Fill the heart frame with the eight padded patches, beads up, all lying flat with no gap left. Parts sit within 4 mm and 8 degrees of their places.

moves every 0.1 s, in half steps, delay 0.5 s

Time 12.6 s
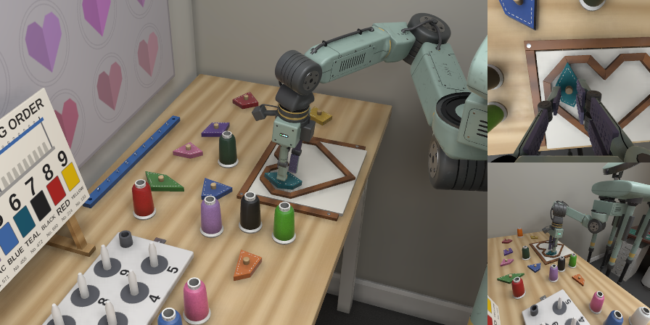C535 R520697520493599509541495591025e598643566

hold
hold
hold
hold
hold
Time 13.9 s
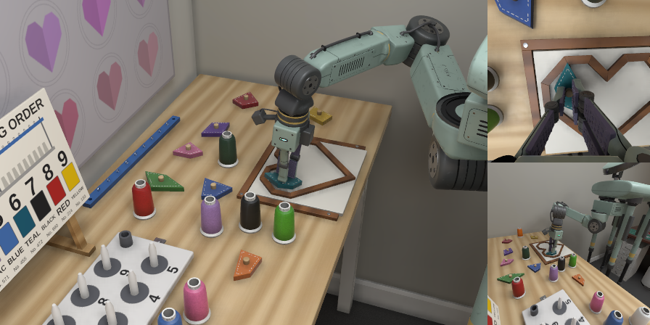C535 R520699521493599509541495591010e598645567

R500462496490524493500
R499466493489532492500
R499486493490528493500
R501510494492520494500
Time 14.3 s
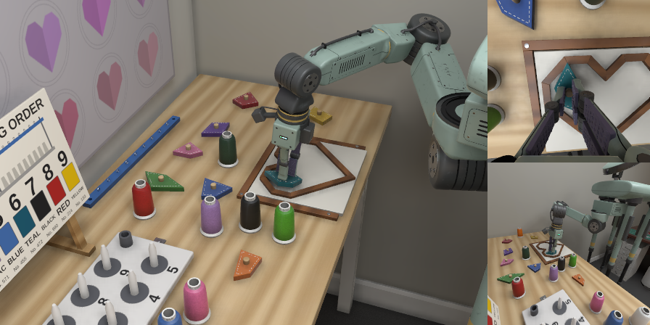C535 R520697521493599509541495591010e598643566

R500518496
R499512497
Re503494499
hold
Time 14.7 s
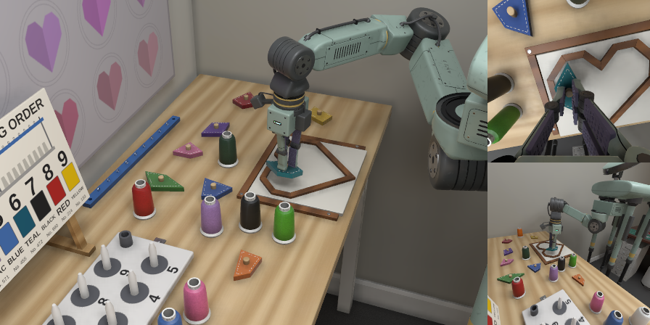C535 R520690520498600504555498583010e597640565

hold
hold
R500506500
R500512500499502502500
